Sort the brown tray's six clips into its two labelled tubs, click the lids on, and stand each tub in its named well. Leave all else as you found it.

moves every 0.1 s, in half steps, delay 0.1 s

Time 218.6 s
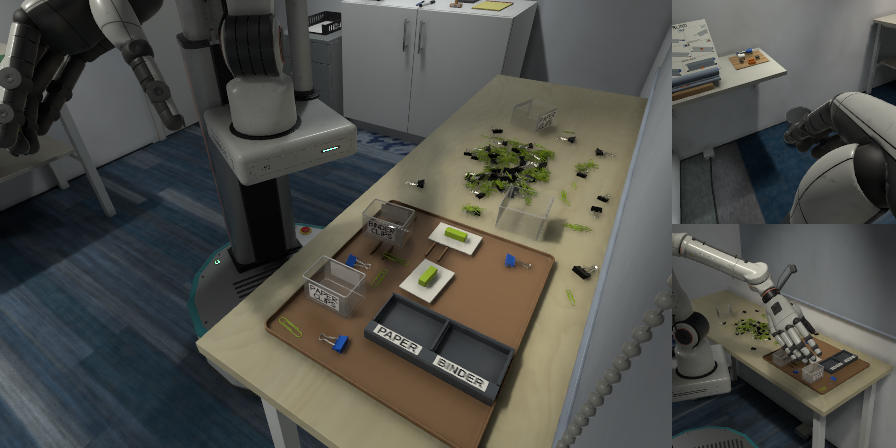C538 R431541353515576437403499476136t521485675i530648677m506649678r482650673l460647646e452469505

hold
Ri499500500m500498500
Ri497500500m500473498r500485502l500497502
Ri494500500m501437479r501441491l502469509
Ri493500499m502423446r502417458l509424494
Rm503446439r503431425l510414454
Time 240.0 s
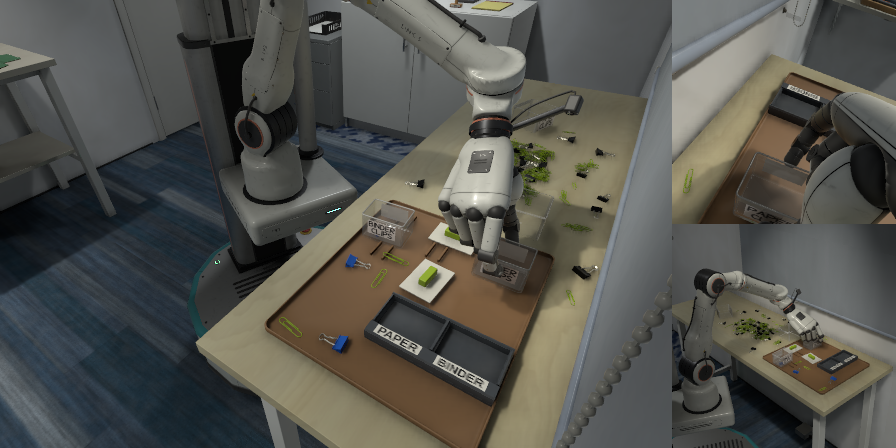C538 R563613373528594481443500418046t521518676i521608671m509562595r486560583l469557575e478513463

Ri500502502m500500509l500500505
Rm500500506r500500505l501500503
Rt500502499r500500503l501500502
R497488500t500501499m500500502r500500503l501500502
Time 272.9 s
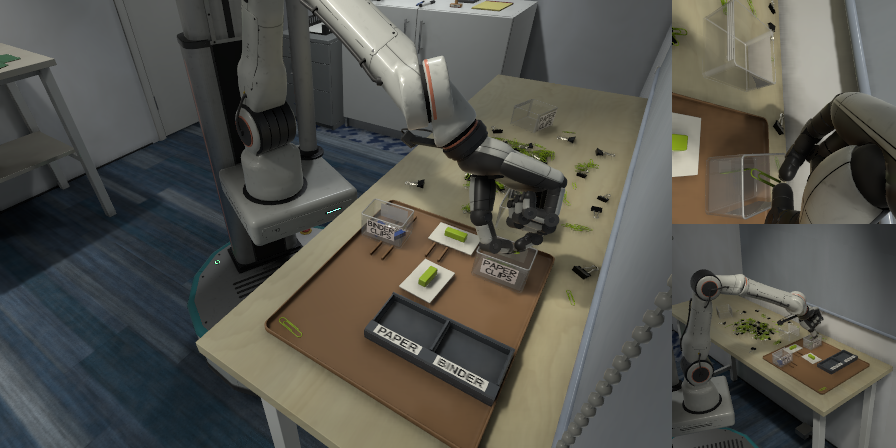C538 R565608368511587451597501523000t525554654i526581657m509564589r486560580l469559573e465511462

hold
R497498500
hold
Rt500505498i501494496r500501499
R497498500
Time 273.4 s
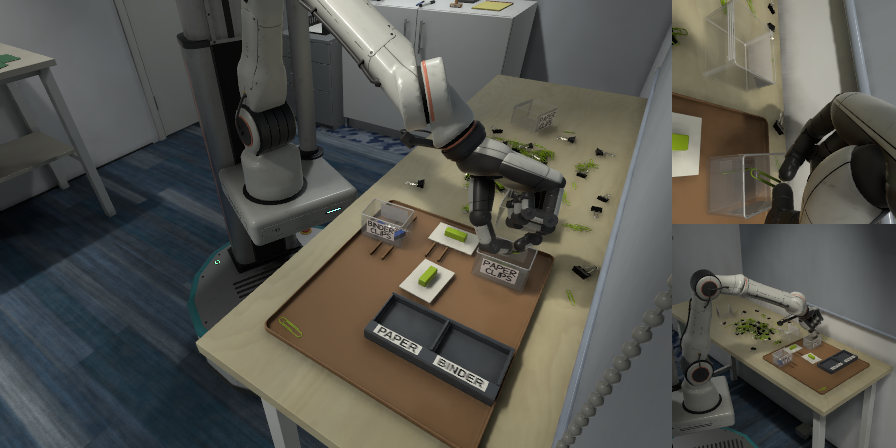C538 R565608368511586451597501523000t525554654i526581657m509564589r486560580l469559573e465511462

hold
hold
hold
R498496501t500503499i500497499
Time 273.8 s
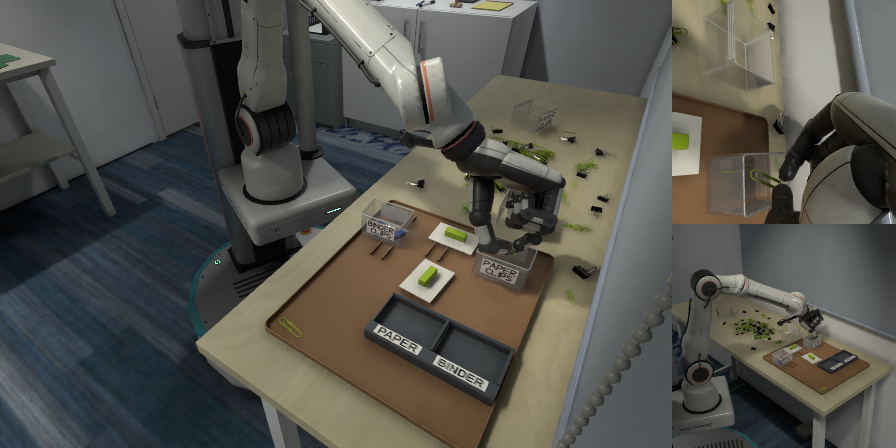C538 R564608368511586451597500523000t525553655i526580656m509564589r486561579l469559573e465511462

Rt500500499i500500501
Rt500499500i500501500
Rt500498500i500502500
Rt500496500i500503499m500500501r500500501l500500501
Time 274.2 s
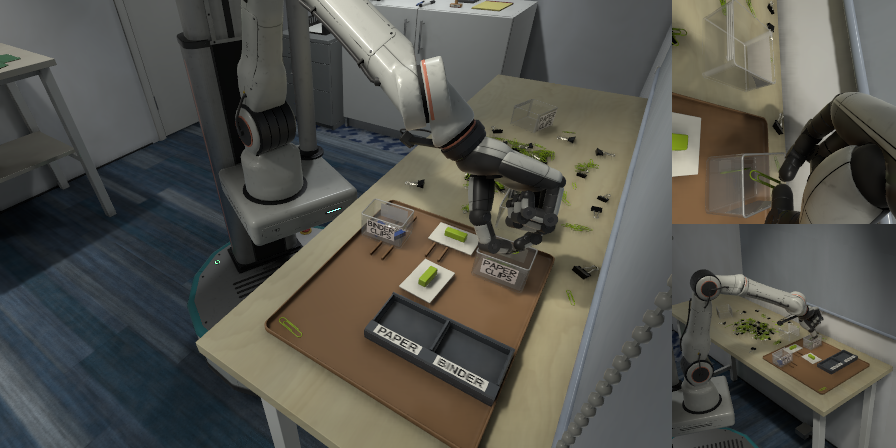C538 R564607368511586451597500523000t525553655i526580656m509564589r486561579l469559573e465511462

R497496500t500491500i499508500m500499507r500496504l500500504
R496482501t499487501i498513500m500497511r500497509l501497507
R492468499t499484502i498517501m500498511r500499506l501498504
R476468494502508499500t495484508i496517510m500500508r500500504l501498506
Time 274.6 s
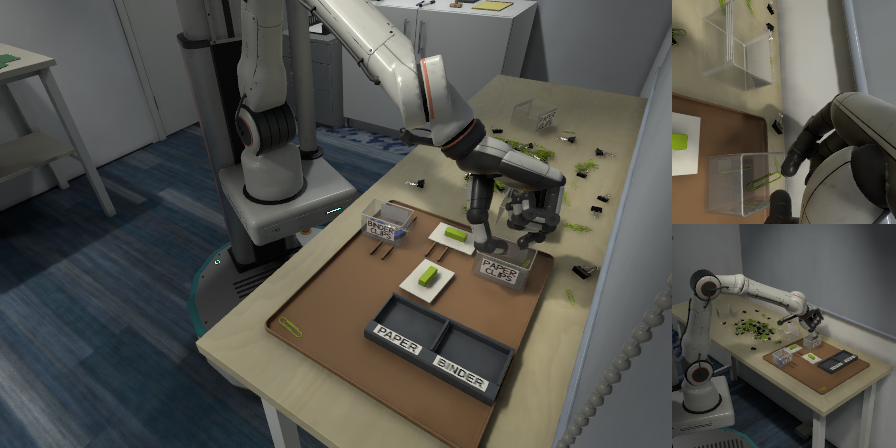C538 R564605368511586451597500523014t524541656i525592656m509562598r486557586l469557578e464510463

R457480487504516499500t496485514i497517520m500500505r500500503l501498504
R450488485506524498500t499489517i498512519l501498504
R453492486506532498500t503492513r500500503l500500503
R457492487506536498500t501496506m500500501r500500503l500500502
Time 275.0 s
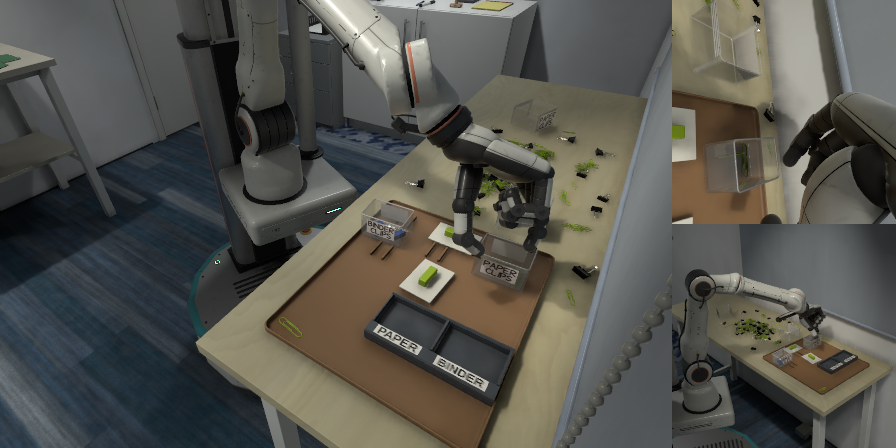C538 R555601366506588453600498510043t521523673i521613677m509561605r486557590l470555583e460509467

R456494486507538496500t500499502r500500503
R456496486507538496500t499500500r500500502
R456496486506536495500t501499500
R456494486505536496500t500499500
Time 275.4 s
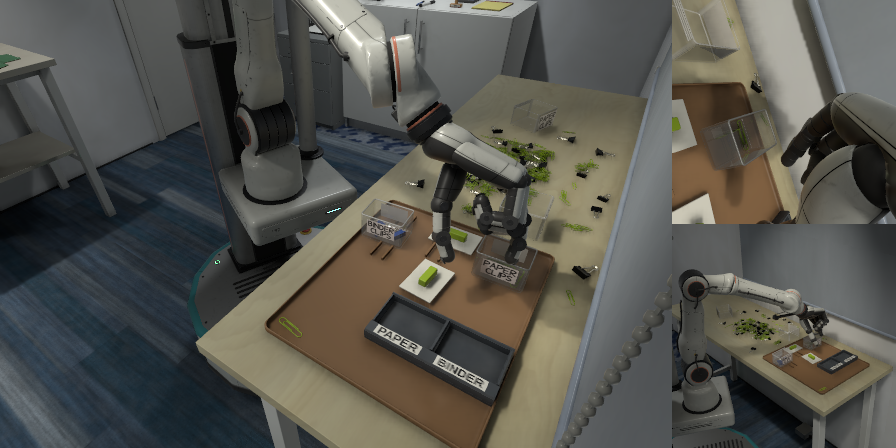C538 R546601363497591458598495482045t522521676i521613678m509561605r486557593l469555584e457509472

R454494487505538496500
R456494486503538495500
R454496484503536495500
R454496484503536495500
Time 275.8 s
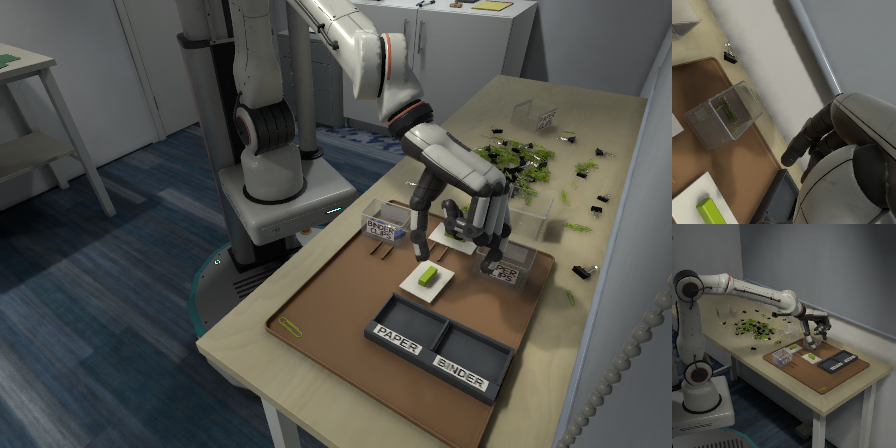C538 R536600360491593463589491456046t522520677i521613678m509561605r486557593l469555584e454508475

R453498486503538495500
R453498486502538493500
R453496486500538494500
R454496484500536494500
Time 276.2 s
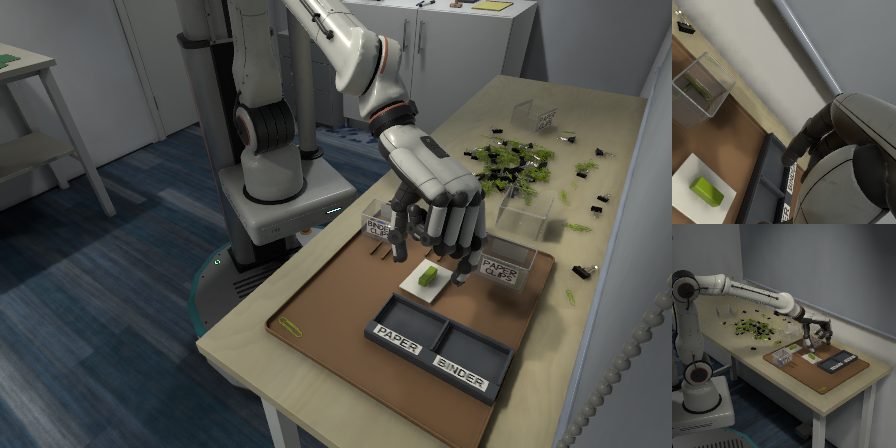C538 R526600357488594469573488433046t522520677i521613678m509561605r486557593l469555584e452508478

R454496484500536494500
R453496486499538493500
R453496486499538493500
R451496484498536494500
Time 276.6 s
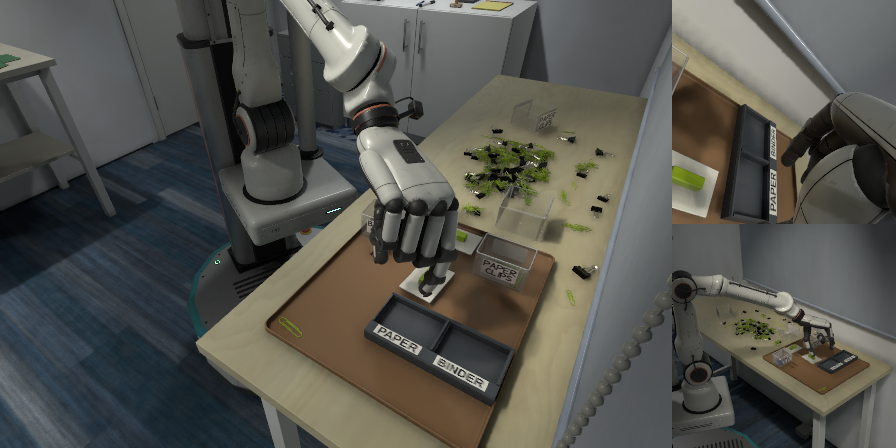C538 R516599355486596474551485415046t522520677i521613678m509561605r486557593l469555584e451508480

R451498484498536494500
R454498487498538494500
R454500487498538494500
R453500486496536493500
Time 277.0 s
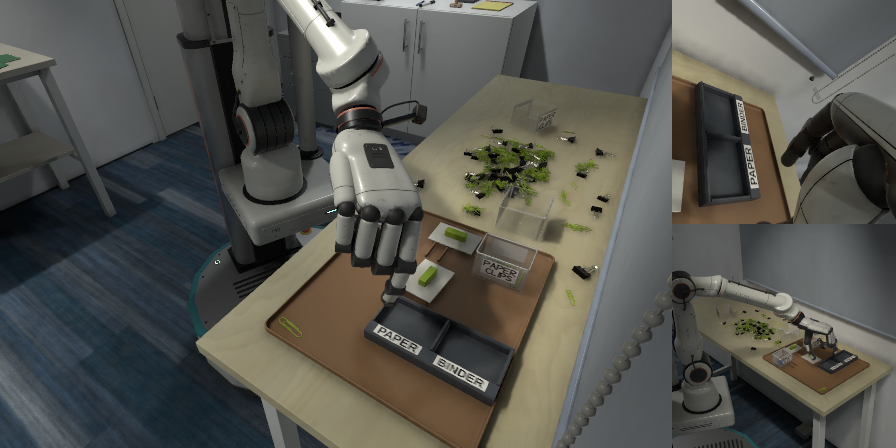C538 R506599352485596478525482405046t522520677i521613678m509561605r486557593l469555584e451508480

R453500486495536494500
R451500487495538494500
R454500487496536495500
R454502487496536495500
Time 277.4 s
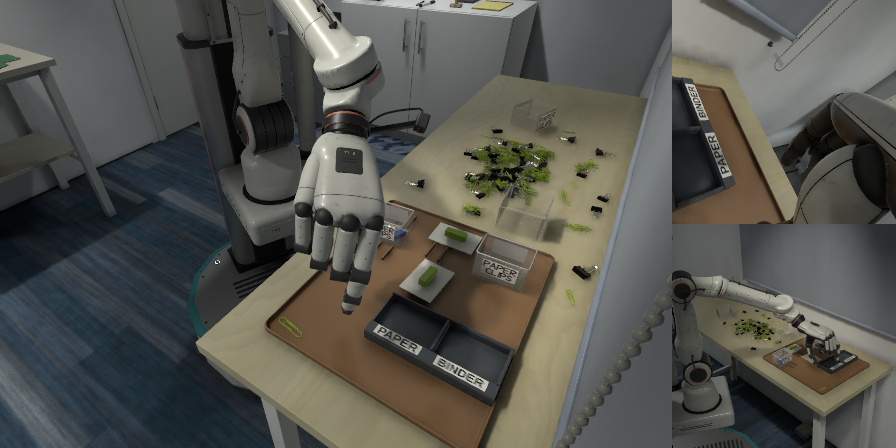C538 R496599349486597479497478402046t522520677i521613678m509561605r486557593l469555584e452508478

R454502487493538495500
R454502487493538495500
R454502487493536495500
R454502487495536497500
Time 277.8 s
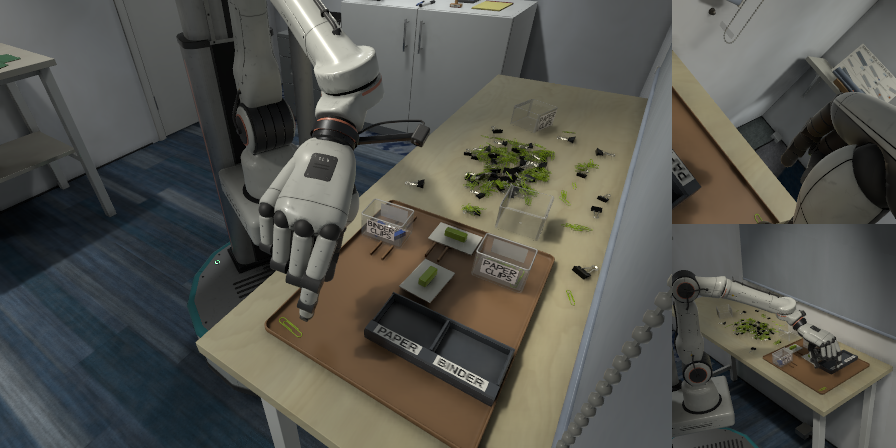C538 R486600346485597479470476408046t522520677i521613678m509561605r486557593l469555584e454508475

R453502488493538498500
R454504487493538498500
R453506486492536497500
R447510485493534498500
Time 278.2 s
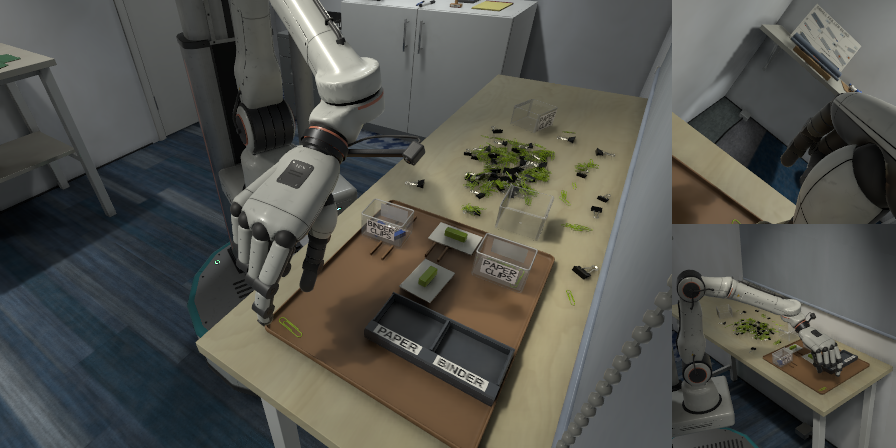C538 R476601343482596479445473421046t522520677i521613678m509561605r486557593l469555584e457509470

R444512485494530500500
R454518487496520501500
R468520491
R483512496
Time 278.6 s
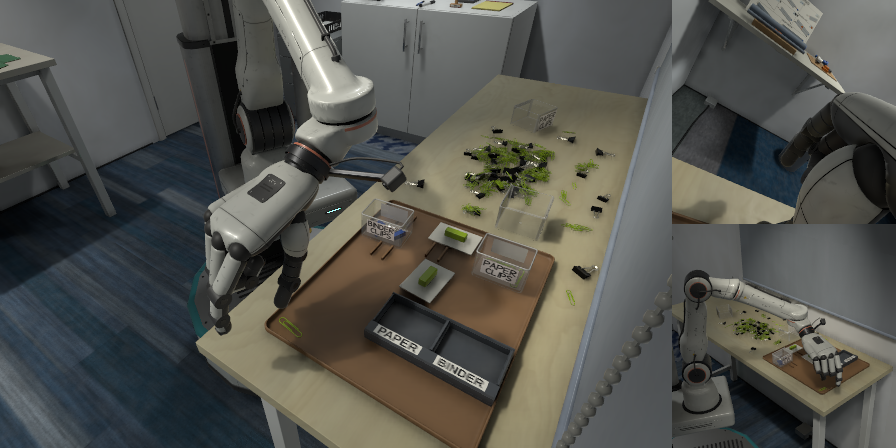C538 R465604340480596479431471433046t522520677i521613678m509561605r486557593l469555584e458509465

R493504501
hold
hold
hold
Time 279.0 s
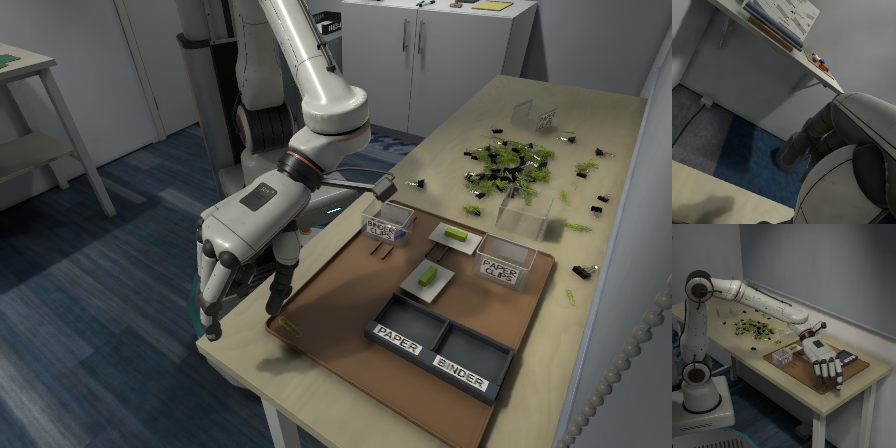C538 R464605340479595479432470433046t522520677i521613678m509561605r486557593l469555584e458509465

hold
R501500502
hold
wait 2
R501522502
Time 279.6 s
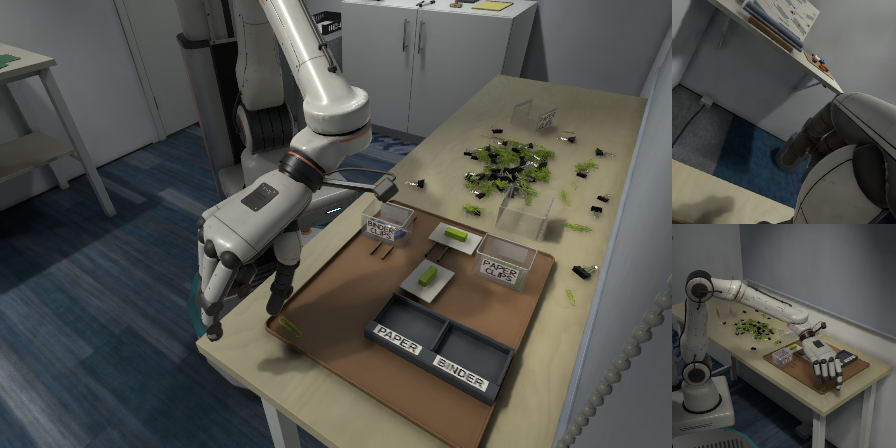C538 R464605340479595479432470433046t522520677i521613678m509561605r486557593l469555584e458509464

R503542503
R501544502
R500530503
R498516501
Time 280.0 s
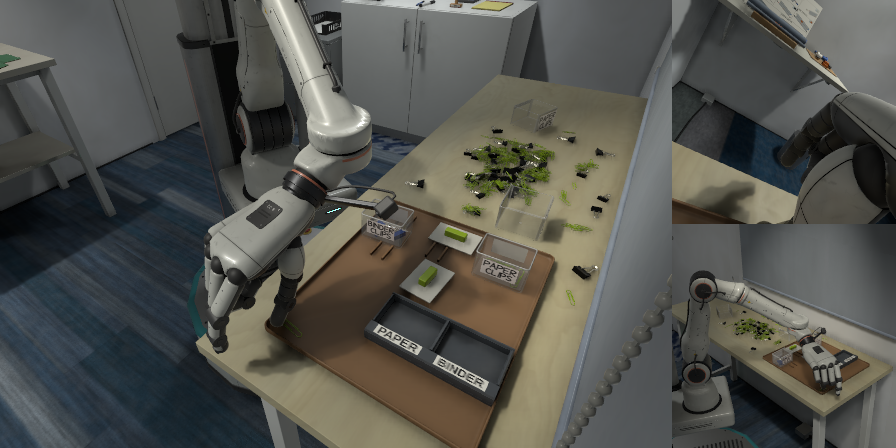C538 R464614340479596479432470433046t522520677i521613678m509561605r486557593l469555584e460510461

hold
hold
hold
R500500500
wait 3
R501500504
R505500506
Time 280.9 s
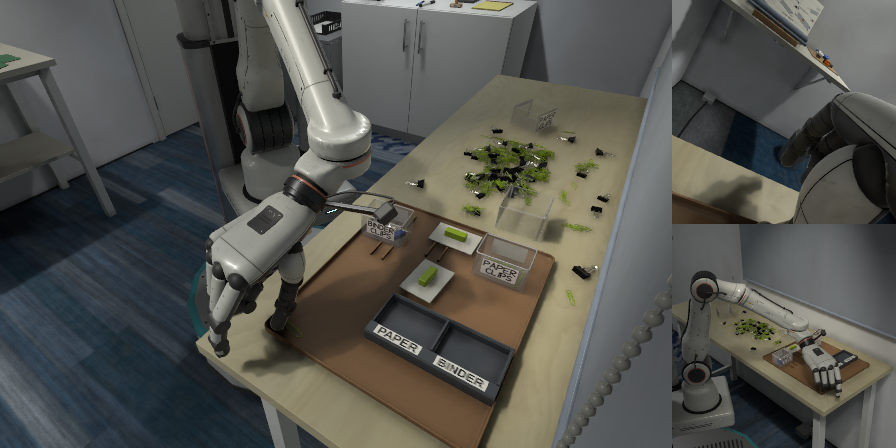C538 R464614340479596479432471433046t521520677i521613678m509561605r486557593l469555584e460510461

R507500508
R508500509
R506500510t500498500
R506500510
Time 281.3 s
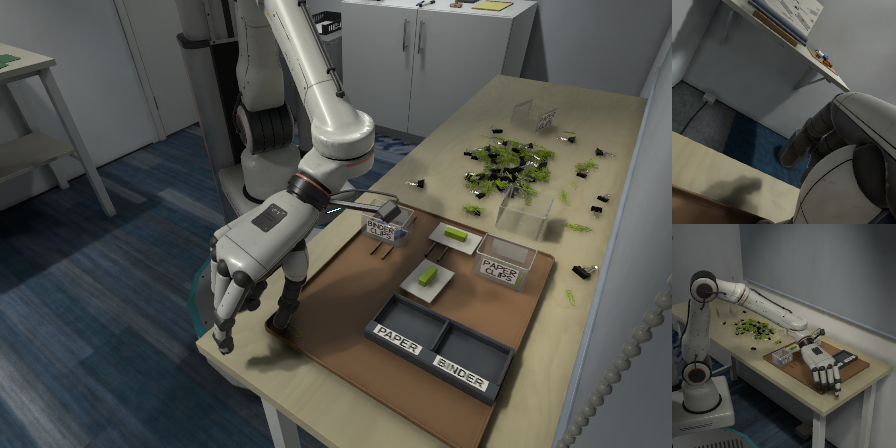C538 R466614341479595479432470433045t521521677i521613678m509561605r486557593l469555584e460510461

R508500509
R508500509
R508500509t500498500
R508500509t500497500
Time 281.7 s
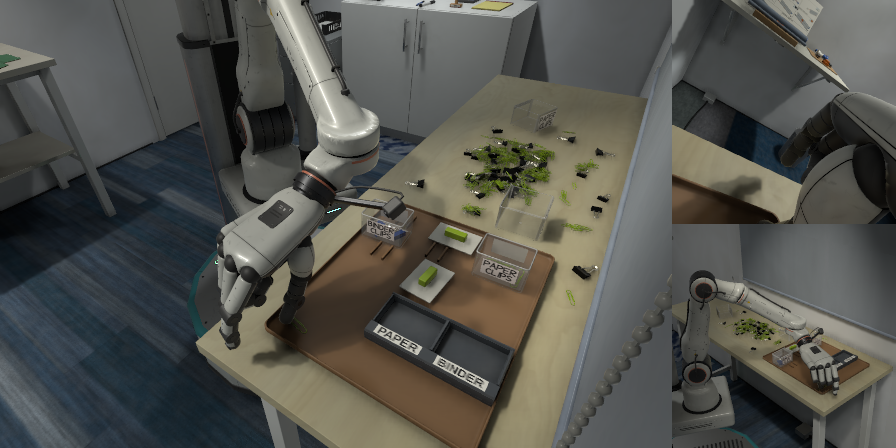C538 R468614343479595479432470433045t521521676i521613678m509561605r486557593l469555584e460510462

R508500509
R507500508
R505500506
hold
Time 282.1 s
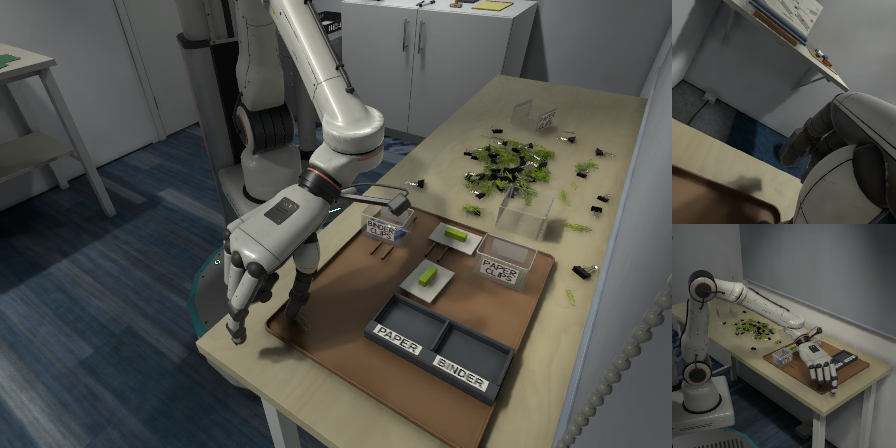C538 R469614345479595479432470433045t521521676i521613678m509561605r486557593l469555584e460510463

hold
Rt499497501
hold
R503500503t499496501
R505502506
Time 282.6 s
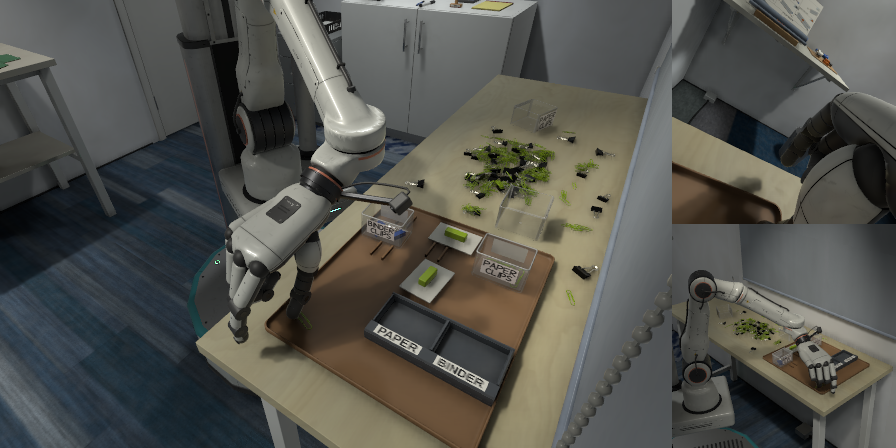C538 R470614345479596479432471433045t521521677i521613678m509561605r486557593l469555584e460510463

R507502508t500495500
R509500508
R509500508
R509502508t500494500
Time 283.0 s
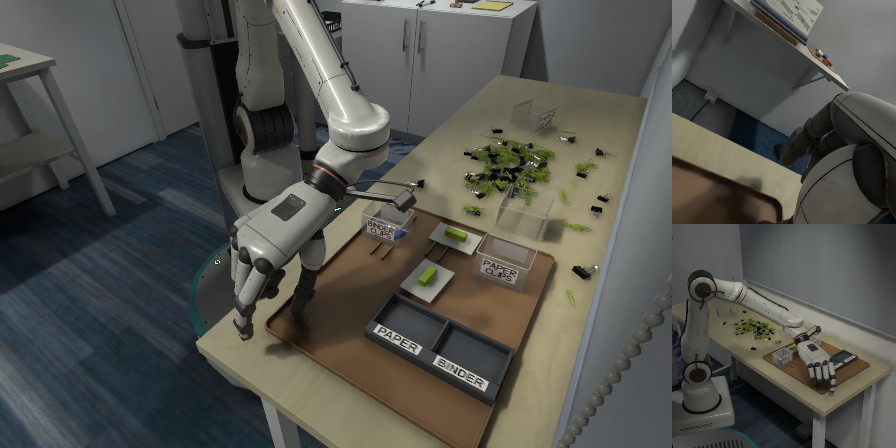C538 R472614347479596479432470433046t521520677i521613678m509561605r486557593l469555584e460510463

R509502508
R509502508
R508502506
Rt501494499
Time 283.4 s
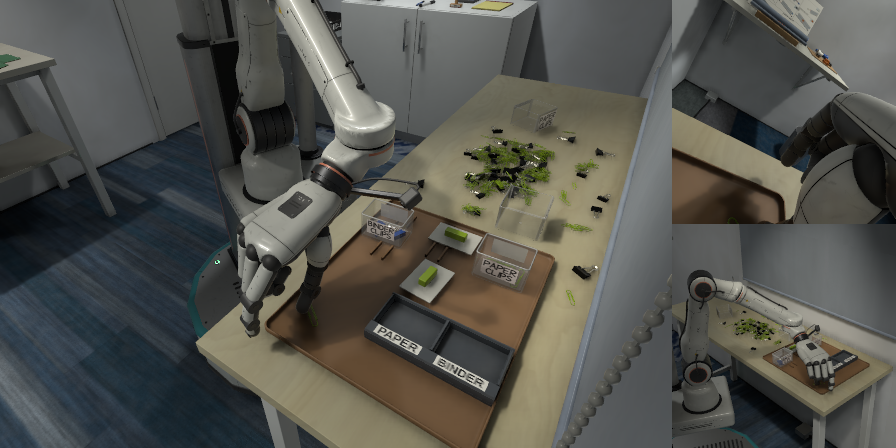C538 R474614348479596479432470433045t521521677i521613678m509561605r486557593l469555584e461510464

hold
R498500501
hold
hold
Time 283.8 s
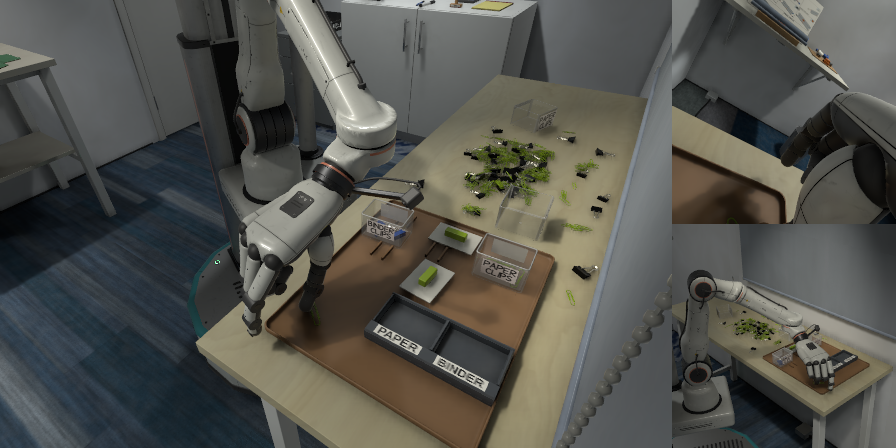C538 R474614348479596479432471433048t522518676i521613678m509561605r486557593l469555584e461510464

R497494500t500499501i500499498
R496484498t500505495i500493487
R496470498502500499500t501512486i502489478
R498462501503504497500t500510485i502490482
